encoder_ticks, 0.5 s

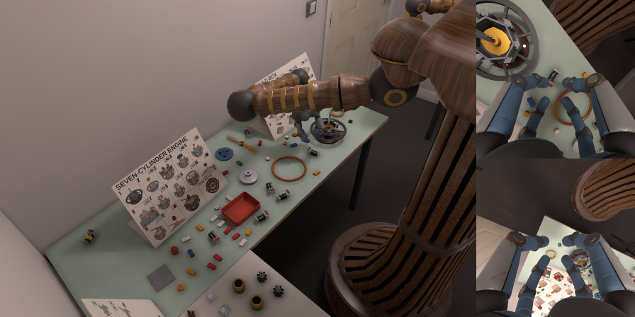R joints 76 79 -89 143 84 -100 -18, 435 -301 1116, 0 0 -100, 10 100 0, 43, tips 0 -32 179, 32 0 179, 0 31 179, -32 0 179. L joints 47 76 -112 113 85 -77 83, 491 142 912, -28 -7 -96, -92 -25 29, 43, tips 0 32 179, 32 0 179, 0 -32 179, -32 0 179. Torso joints 443. Base. Camera -409 981 1965, 64 -32 -70, -52 -85 -9
2910,2944,1040,3671,3003,913,1842,43,0,-32,179,32,0,179,0,31,179,-32,0,179,2578,2917,773,3330,3020,1167,2990,43,0,32,179,32,0,179,0,-32,179,-32,0,179,443,0,0,2048

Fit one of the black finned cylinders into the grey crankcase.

2910,2944,1039,3671,3002,913,1842,43,0,-32,179,32,0,179,0,32,179,-32,0,179,2597,2879,747,3295,3003,1204,3042,44,0,31,179,32,0,179,0,-31,178,-32,0,178,444,0,0,2048
